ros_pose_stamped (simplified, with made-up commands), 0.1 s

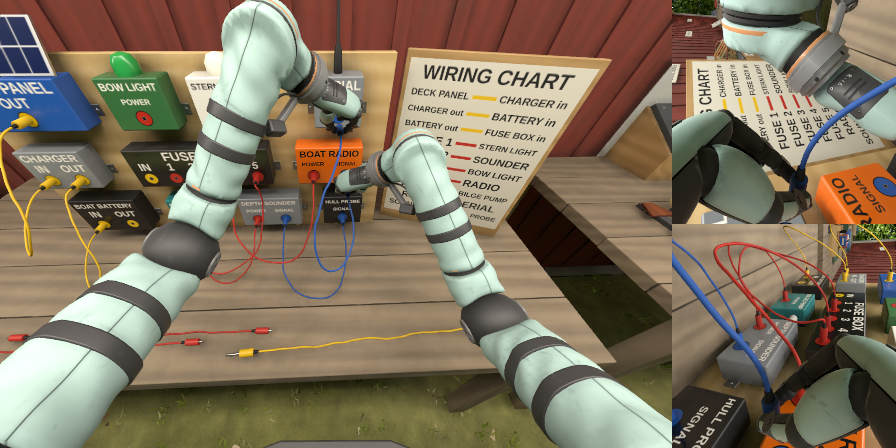R 609 -25 225, 65 3 -76, -4 100 1, 2, tips 12 29 104, 13 50 106, 6 38 53. L 608 -6 370, 64 3 -77, -4 100 0, 3, tips 13 -28 104, 13 -49 106, 6 -38 53. Base. Head 0 36. Camera 155 4 561, 72 0 -70, 0 -100 0
right_pose: {position: {x: 0.6091, y: -0.0252, z: 0.2248}, orientation: {x: -0.017, y: 0.937, z: 0.010, w: 0.349}}
right_gripper: {position: 0.0019}
right_thumb: {thumb_x: 0.0124, thumb_y: 0.0294, thumb_z: 0.1044}
right_index: {index_x: 0.0130, index_y: 0.0501, index_z: 0.1057}
right_middle: {middle_x: 0.0056, middle_y: 0.0378, middle_z: 0.0531}
left_pose: {position: {x: 0.6079, y: -0.0061, z: 0.3701}, orientation: {x: -0.019, y: 0.941, z: 0.008, w: 0.338}}
left_gripper: {position: 0.0026}
left_thumb: {thumb_x: 0.0131, thumb_y: -0.0283, thumb_z: 0.1040}
left_index: {index_x: 0.0134, index_y: -0.0493, index_z: 0.1058}
left_middle: {middle_x: 0.0059, middle_y: -0.0376, middle_z: 0.0535}
base: {forward: 0.0000, left: 0.0000, turn_left: 0.000}
head: {pan: -0.002, tilt: 0.631}

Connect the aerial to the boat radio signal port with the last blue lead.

right_pose: {position: {x: 0.6114, y: -0.0251, z: 0.2252}, orientation: {x: -0.017, y: 0.937, z: 0.010, w: 0.348}}
right_gripper: {position: 0.0000}
right_thumb: {thumb_x: 0.0132, thumb_y: 0.0381, thumb_z: 0.1022}
right_index: {index_x: 0.0142, index_y: 0.0408, index_z: 0.1028}
right_middle: {middle_x: 0.0056, middle_y: 0.0378, middle_z: 0.0533}
left_pose: {position: {x: 0.6107, y: -0.0060, z: 0.3699}, orientation: {x: -0.019, y: 0.941, z: 0.008, w: 0.338}}
left_gripper: {position: 0.0000}
left_thumb: {thumb_x: 0.0141, thumb_y: -0.0348, thumb_z: 0.1021}
left_index: {index_x: 0.0142, index_y: -0.0417, index_z: 0.1035}
left_middle: {middle_x: 0.0059, middle_y: -0.0376, middle_z: 0.0536}
base: {forward: -0.0001, left: 0.0001, turn_left: 0.000}
head: {pan: -0.005, tilt: 0.628}
